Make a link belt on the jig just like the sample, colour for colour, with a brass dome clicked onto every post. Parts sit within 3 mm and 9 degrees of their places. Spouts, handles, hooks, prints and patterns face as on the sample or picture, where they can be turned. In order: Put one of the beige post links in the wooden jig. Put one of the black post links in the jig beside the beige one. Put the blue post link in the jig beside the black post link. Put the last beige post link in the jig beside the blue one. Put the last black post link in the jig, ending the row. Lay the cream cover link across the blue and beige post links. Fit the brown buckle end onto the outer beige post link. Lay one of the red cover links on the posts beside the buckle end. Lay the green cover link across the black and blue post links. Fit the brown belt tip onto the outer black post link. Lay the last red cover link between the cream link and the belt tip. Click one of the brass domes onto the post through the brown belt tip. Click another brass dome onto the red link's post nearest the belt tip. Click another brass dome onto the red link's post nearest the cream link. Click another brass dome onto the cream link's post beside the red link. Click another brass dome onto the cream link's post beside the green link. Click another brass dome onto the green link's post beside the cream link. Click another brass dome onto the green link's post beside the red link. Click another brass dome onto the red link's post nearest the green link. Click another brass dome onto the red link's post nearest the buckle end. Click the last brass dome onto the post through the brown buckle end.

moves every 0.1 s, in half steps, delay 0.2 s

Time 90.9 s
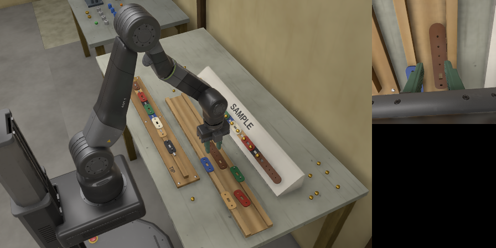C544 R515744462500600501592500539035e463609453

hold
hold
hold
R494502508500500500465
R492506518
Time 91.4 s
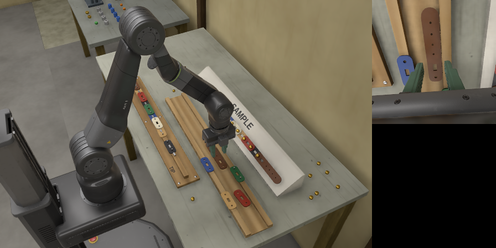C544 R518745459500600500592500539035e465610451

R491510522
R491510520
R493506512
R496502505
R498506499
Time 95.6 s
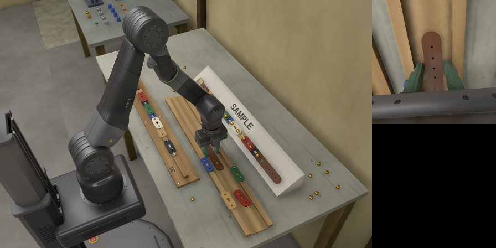C544 R512753465500600500592500538035e467613458

hold
hold
R500492500
R498478499
R496466498500502500500
R494460498500504500500
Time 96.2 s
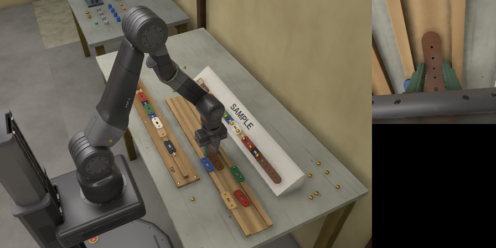C544 R512751465500600500592500538029e466613458

R495466496500514500500
R492476494500528500500
R486486492499536502500
R485492494500538500500
R485496494500538500500
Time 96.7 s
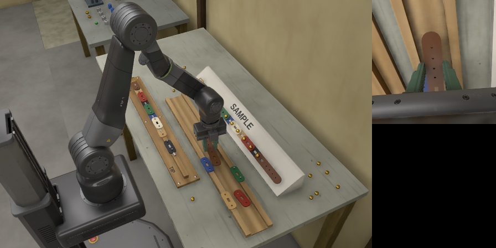C544 R510743464500600500597500524029e460608454

R486498492500538500500
R486500492500538500500
R486498492500538500500
R485498494500538500500
R485498494500538500500
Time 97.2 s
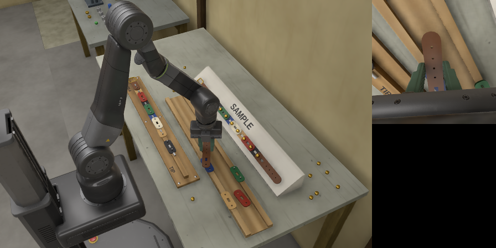C544 R507743462500600500599500489029e457607453

R486498492502538501500
R486498492502538501500
R486498492500538500500
R485498494500538500500
R485498494500538500500
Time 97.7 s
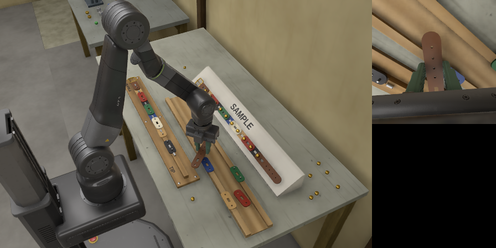C544 R503743461500600501589500454029e455605451

R486498492500538500500
R486496492500538500500
R486496492500538500500
R485498494500538500500
R485500494500536500500
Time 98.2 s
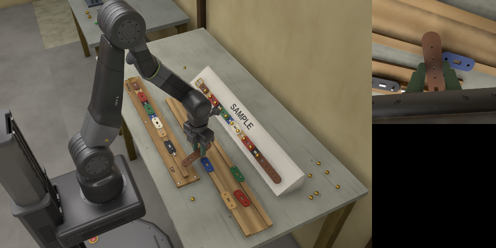C544 R500742459500600500567500426029e453604450

R486498492500536500500
R486498492500538500500
R486498492500538500500
R485498494500538500500
R485498494500538500500
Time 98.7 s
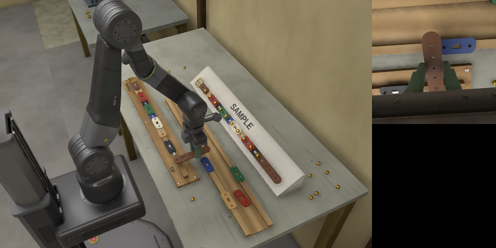C544 R496742457500600500537500407029e451603449

R486498492500538500500
R486498492502538501500
R488498493502538501500
R487498495500538500500
R485498494500538500500
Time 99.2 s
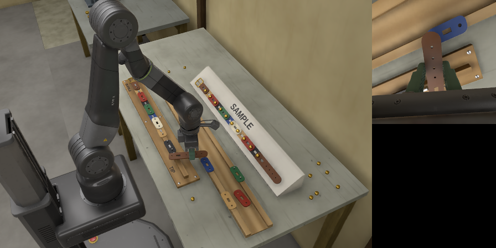C544 R493742455500600501502501400029e449602448

R486498492500538500500
R486498492500538500500
R486498492500538500500
R485498494500538500500
R485498494500538500500
